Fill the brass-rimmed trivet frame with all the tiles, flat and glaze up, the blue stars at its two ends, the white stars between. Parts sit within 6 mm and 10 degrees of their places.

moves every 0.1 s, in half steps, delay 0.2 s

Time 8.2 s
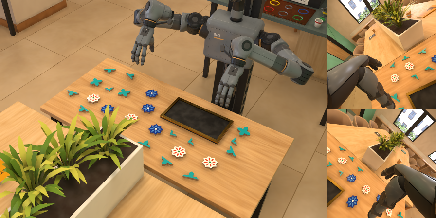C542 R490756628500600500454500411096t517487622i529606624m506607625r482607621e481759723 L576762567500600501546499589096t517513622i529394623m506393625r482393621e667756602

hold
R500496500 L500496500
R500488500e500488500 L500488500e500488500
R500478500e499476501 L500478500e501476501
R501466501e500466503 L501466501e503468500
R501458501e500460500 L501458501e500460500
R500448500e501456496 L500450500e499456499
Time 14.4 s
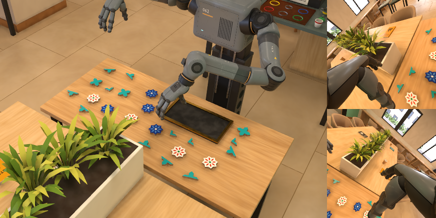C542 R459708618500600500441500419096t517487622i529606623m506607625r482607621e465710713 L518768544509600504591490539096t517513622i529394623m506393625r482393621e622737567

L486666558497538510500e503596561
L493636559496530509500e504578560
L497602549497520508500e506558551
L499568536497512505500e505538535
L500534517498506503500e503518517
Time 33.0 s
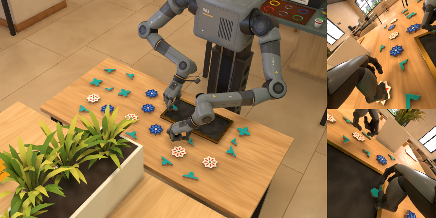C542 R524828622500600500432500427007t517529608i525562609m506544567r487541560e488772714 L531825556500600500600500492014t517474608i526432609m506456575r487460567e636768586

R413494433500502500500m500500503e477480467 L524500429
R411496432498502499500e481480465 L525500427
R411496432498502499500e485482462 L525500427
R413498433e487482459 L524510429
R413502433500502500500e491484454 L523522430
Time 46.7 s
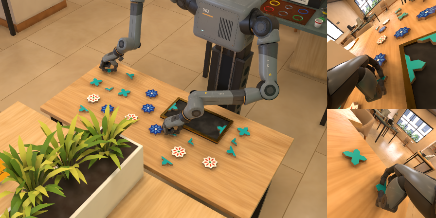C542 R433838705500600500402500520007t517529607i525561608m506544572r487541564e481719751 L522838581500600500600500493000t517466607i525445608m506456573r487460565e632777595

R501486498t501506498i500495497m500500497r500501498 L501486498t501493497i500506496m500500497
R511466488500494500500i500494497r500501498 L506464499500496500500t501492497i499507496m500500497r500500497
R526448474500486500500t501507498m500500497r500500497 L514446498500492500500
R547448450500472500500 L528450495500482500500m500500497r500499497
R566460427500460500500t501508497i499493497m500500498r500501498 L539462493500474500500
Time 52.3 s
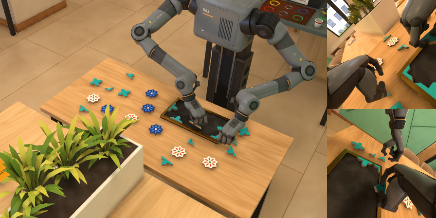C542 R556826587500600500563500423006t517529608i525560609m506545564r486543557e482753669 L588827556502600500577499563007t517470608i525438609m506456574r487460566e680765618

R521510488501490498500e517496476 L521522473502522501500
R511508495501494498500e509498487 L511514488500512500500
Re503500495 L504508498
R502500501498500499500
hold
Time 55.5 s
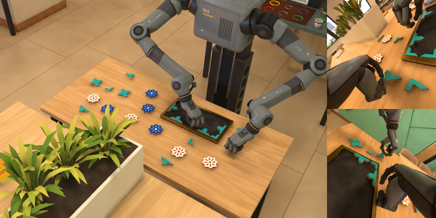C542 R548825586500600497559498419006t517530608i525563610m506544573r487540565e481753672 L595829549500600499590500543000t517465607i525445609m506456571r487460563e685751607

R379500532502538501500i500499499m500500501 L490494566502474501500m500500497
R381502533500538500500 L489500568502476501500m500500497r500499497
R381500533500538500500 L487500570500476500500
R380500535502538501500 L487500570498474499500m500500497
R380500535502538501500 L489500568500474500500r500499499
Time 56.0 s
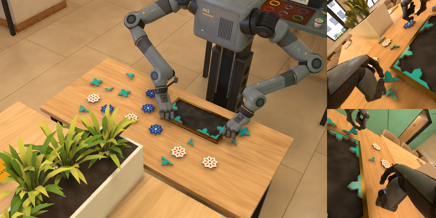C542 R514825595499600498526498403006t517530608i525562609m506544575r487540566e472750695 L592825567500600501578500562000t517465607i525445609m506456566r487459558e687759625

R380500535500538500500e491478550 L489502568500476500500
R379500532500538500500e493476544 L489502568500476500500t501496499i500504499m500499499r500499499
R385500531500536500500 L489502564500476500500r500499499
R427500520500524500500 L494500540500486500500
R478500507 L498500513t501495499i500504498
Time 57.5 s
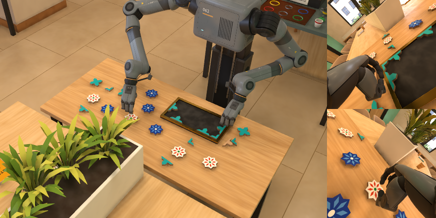C542 R471825607499600499478499402006t517530608i525562609m506544575r487540566e470743715 L591825584500600500555500583000t517464607i525447608m506456569r487459561e679770654

R396500529500532500500 L521494446500494500500t500501500i500498500r500500502
R395500531500534500500 L510496475
R393498530500534500500e497490500
R393498530500534500500
R394498528500534500500
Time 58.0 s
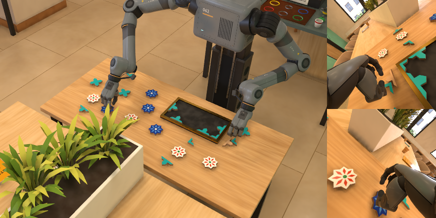C542 R444825614500600500451500413006t517530608i525562609m506544575r487540566e470742718 L598823568500600500551500586004t517468608i525439609m506456575r487460567e680770644

R396508529500534500500
R396518529500534500500
R408526526500530500500
R423526522499524502500
R447522516500516503500
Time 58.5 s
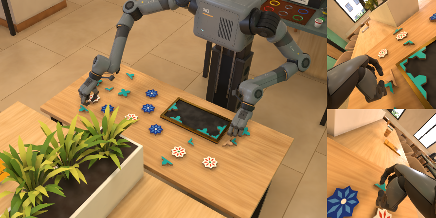C542 R415828622501600500426501433006t517530608i525562609m506544575r487540566e469743714 L597823568500600500551500586004t517468608i525439609m506456575r487460567e680770644

R470518508502510501500
R489512502
hold
R500500500
hold
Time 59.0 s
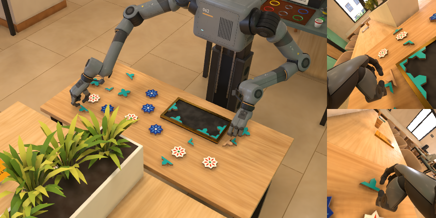C542 R405833625501600500419501442006t517530608i525562609m506544575r487540566e470747708 L597823568500600500551500586004t517468608i525439609m506456575r487460567e680770644

hold
R501498498 L502502501500508500500t500501500
R502498497 L502504501500518500500
R501498498499500502500 L502508501500534500500
L502510504500548500500
L502506504500556500500
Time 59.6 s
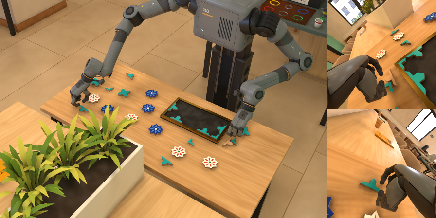C542 R405833625500600500419500442006t517530608i525562609m506544575r487540566e470747708 L597824568500600500559500581005t517468608i525439609m506456575r487460567e682768643

L503502502500558500500
L502500504500560500500
L501500506500562500500
L502498504500562500500
L503498502501560498500
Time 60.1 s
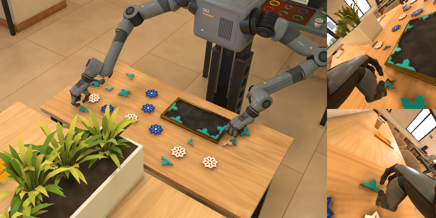C542 R405832625499600500419499442006t517530608i525562609m506544575r487540566e471747708 L598825569500600500592500538005t517469608i525439609m506456575r487460567e692748622

L506500499501560498500e462414409
L506502499501560498500
L502510504500560500500
L500520507502560501500
L501526506502554501500
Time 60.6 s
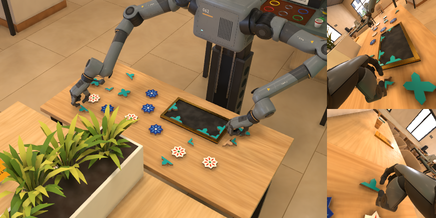C542 R405833625500600500419500442006t517530608i525562609m506544575r487540566e470748708 L599826570501600499598499482005t517469608i525439609m506456575r487460567e686725597

L500526503501544498500
L499522502501528498500
L499516502500514500500
L500508503500506500500
hold
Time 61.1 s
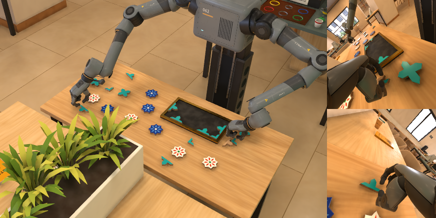C542 R405833625500600500419500442006t517530608i525562609m506544575r487540566e470748708 L599832571500600500584500445005t517469608i525439609m506456575r487460567e682737594

hold
hold
hold
R498506499 L500500500
R498512499
R500514497e501502488
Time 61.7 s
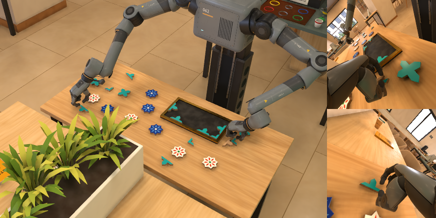C542 R405833625500600500419500442006t517530608i525562609m506544575r487540566e470748708 L599833571500600500583500444005t517469608i525439609m506456575r487460567e681738594

R498514499
R500512500
R502512501
R500506500
R500502500
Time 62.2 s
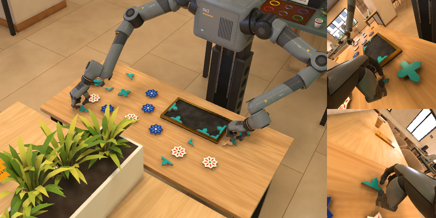C542 R405836624500600500419500442006t517530608i525562609m506544575r487540566e471749706 L599833571500600500583500444005t517469608i525439609m506456575r487460567e681738594

hold
hold
L500506500
L498512499
L498516499
L500516500
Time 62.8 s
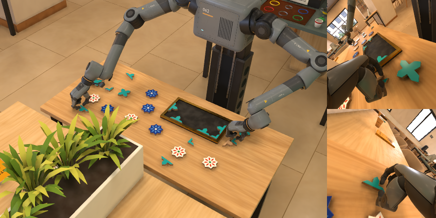C542 R405837624500600500419499442006t517530608i525562609m506544575r487540566e471749706 L599834571500600500583500444005t517469608i525439609m506456575r487460567e681739594

L500512500
L500508500
L500506500
L500504500
Li500499500
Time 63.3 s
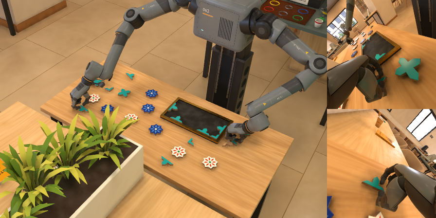C542 R405837624500600500419499442006t517530608i525562609m506544575r487540566e471749706 L599837571500600500583500444005t517469608i525439609m506456575r487460567e680742594

hold
hold
Rt500504500i500495500 Lt500495500i499504501
hold
Rt500504500i500495500 Li499504500
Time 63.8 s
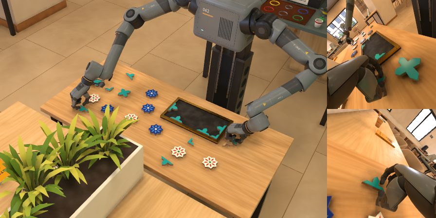C542 R405837624500600500419499442006t517530608i525562609m506544575r487540566e471749706 L599838571500600500583500444005t517469608i525439608m506456575r487460567e680742594

Rt500503500i500495500 Lt500497500i499505500
Rt500503500i500495500 Lt500501499i500502499
Rt500503500i500495500 Lt501498498i500503498m500500499r500500498
Rt500500499i500499499 Lm500500497r500500497
Rt501503497i500497497m500500498r500500499 Lt501496499i500503499
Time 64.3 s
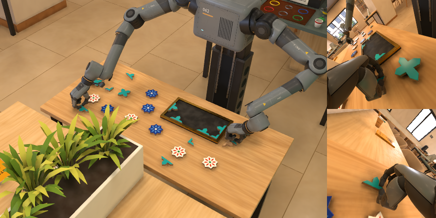C542 R405837624499600500419499442000t517535608i525555609m506544575r487540566e471749706 L599838571500600500583500444000t517465608i525444609m506456575r487460567e680742594

Rt501506496i500495496m500500497r500500497 Li500504499m500500497r500500497
Ri500494496 Lt501496499i500504498m500500497r500500497
Rt501507497i500493496m500500497r500500497 Lt501495498i500505497m500500497r500500497
R500498500m500500497r500500497 L500500500t501494498i500506497m500500497r500500497
R500496500m500500497 L500496500
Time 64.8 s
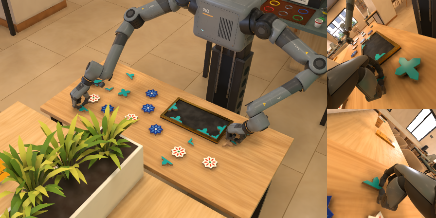C542 R405837624500600500419499442000t517534607i525555609m506544572r487540564e471749706 L599837571500600500583500444000t517464607i525444609m506456570r487460562e680742594

R500490500m500500497r500500497 L500492500t501493497i500507496m500500497r500499497
R509476501 L496476502500498500500
R523456502m500500497r500501497 L489454505500496500500
R551450504500498500500 L476448510500492500500m500500497r500499499
R585456504500496500500m500500497r500501498 L458456514500488500500
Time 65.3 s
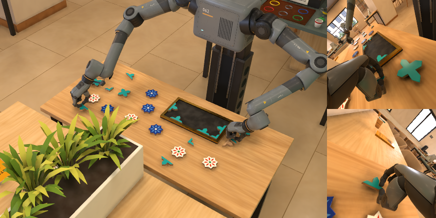C542 R406833624499600500419499442000t517534607i525555609m506544568r487540560e471748707 L598834571500600500583500445000t517464608i525444609m506456566r487459558e680740594

R610472507501496498500 L446470518499484502500
R621488505500494497500e506484551 L440486519499482502500
R626498506500494497500m500501499r500501499e508492540 L438496518500480500500
R627504507501494498500e511502533 L437500519500480500500
R627504507500494500500e511508525 L436498521499482502500m500499500r500499499
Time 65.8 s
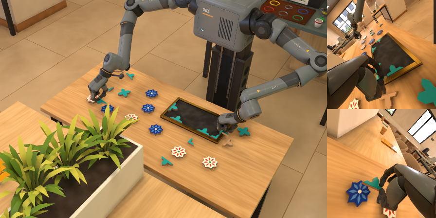C542 R433825626500600499421499438000t517534607i525555609m506544564r487541557e471742722 L585825575500600500590500457000t517464608i525444609m506456563r487458557e680738593

R630504506501494498500 L437498519500482503500
R629502508501496498500 L438500518502480501500
R629502508501494498500 L437500519500480500500
R627502507501494498500 L439500520499482502500
R627502507500494500500e518540496 L439500520499482502500
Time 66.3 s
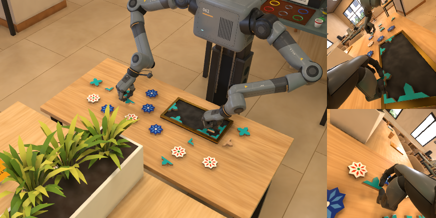C542 R468825628500600500424499435000t517534607i525555609m506545564r486542556e474745729 L567825580500600500597500474000t517464608i525444609m506455563r486457557e673750592

R627502507500494500500e521546491 L437500519500482500500
R627502507501494498500e526554487 L437500519500482500500
R627502507501494498500e533558482 L443500518499482502500
R626502509e539562476 L454500514499484502500
R627506507500496500500e545564471 L466498510500490500500
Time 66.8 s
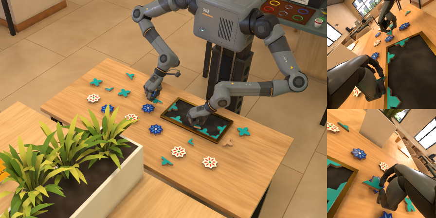C542 R503825631500600500428500431000t517534607i525555609m506545564r486542556e480757728 L550825586500600500600500491000t517464608i525444609m506455563r486457556e662765595

R627512507500494500500e552566468 L481500506500494500500
R617516507501494498500e554560469 L492500504
R599516506501496498500e550548471 L499500502
R571514504500496500500
R542510503
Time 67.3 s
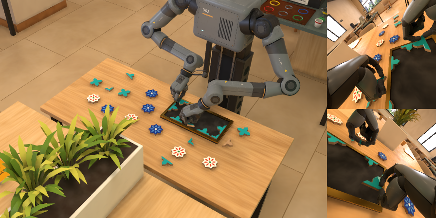C542 R537827633500600500431500428000t517534607i525555609m506545564r486542556e493774721 L544825588500600500600500499000t517464608i525444609m506455563r486457556e656772598

R519508501501498498500
R504504501
hold
L500500500
hold
hold
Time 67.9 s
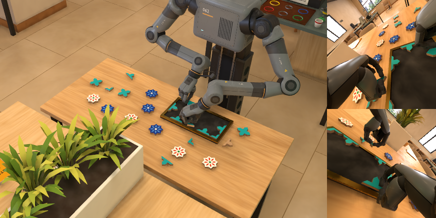C542 R545829633500600500432500427000t517534607i525555609m506545564r486542556e499779718 L544825588500600500600500498000t517464608i525444609m506455563r486457556e656772598

R498504499498502499500
R498508496497502498500
R497512498
R498514499
R502514501
R502512504
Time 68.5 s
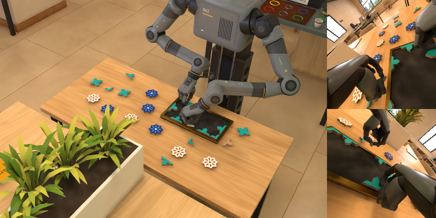C542 R544831633501600498431500427000t517534607i525555609m506545564r486542556e499779718 L544825588500600500600500498000t517464608i525444609m506455563r486457556e656772598

R502508504
hold
R502502501
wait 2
Rt501504499i500496498 L498500503
R500500500t500499500i500499500 L493500507500502500500
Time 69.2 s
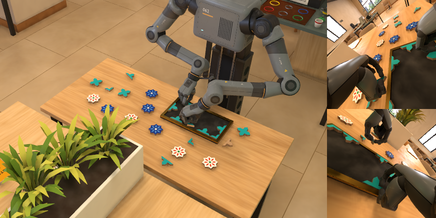C542 R545834633501600498431500427000t517534607i525555609m506545564r486542556e500779719 L544825588500600500600500498000t517464608i525444609m506455563r486457556e656772598

Ri500501500 L486500512500506500500
R500498500t500498500i500502500 L482498519500508500500
R500492500t500497500i500503500 L478498521500508500500
R497484500t500498500i500504500m500499504r500499504 L477500523500510500500
R485474504t500493501i501509500m500499507r500499505 L475500524500510500500
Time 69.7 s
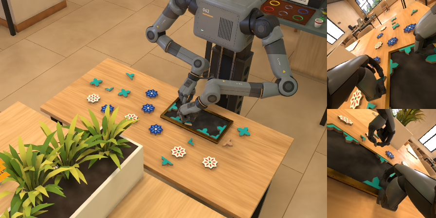C542 R545833633501600499431500427001t517533608i525556609m506545564r486542556e500780719 L540825591500600500600500494000t517464608i525444609m506455563r486457556e653773597

R469468510500498500500t500489500i501513500m500499507r500499505e471476514 L474500523500510500500
R440470516500496500500t500486501i501516500m500500506r500499506e449454530 L474500523500510500500
R411476522500494500500t500490499i501511500m500500504r500499505e438432546 L475500524500508500500
R395488526500494500500m500500503e436416555 L475500524500508500500
R390494527500494500500r500500502e443404556 L475498524500510500500
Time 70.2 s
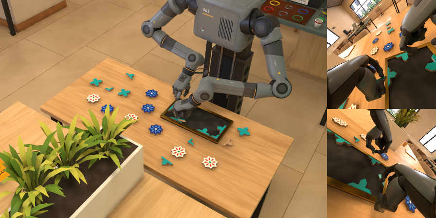C542 R535826636501600499433500426021t517520608i526572609m506543572r487540564e493774722 L533825597500600500599500485000t517464608i525444609m506455563r486457556e646774596

R387496528500494500500e453398552 L477500523500510500500
R387498528502494501500e462398544 L477500523500510500500
R389500529502494501500e469398537 L477500523500510500500
R387498528499494502500e479402529 L475498521499510502500
R386498530499494502500e488410521 L477500523500510500500
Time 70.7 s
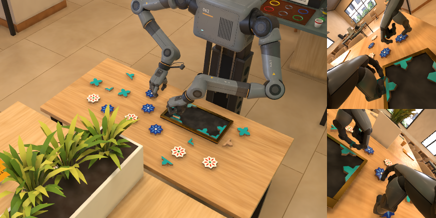C542 R504825643501600500438500422026t517517607i527575609m506543574r487540567e479748737 L527825604500600500597500476000t517464608i525444609m506455563r486457556e639776595

R388500531500494500500 L477500523500510500500
R387510528500494500500 L477508523500510500500
R391520526500494500500 L477516523500508500500
R405524523500494503500 L479518519500506500500
R423526522500496503500 L484518516500506500500
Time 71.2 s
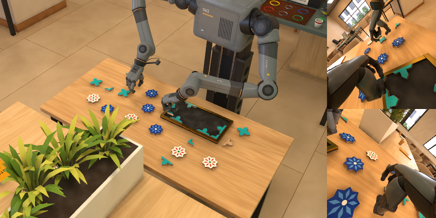C542 R473827651501600500443500418026t517517607i527575609m506543574r487540567e476725742 L520826610500600500594500466000t517464608i525444609m506455563r486457556e631776594

R452522515500498500500 L489514509
R477514508 L494510505502502501500
R492506501
hold
R501500498
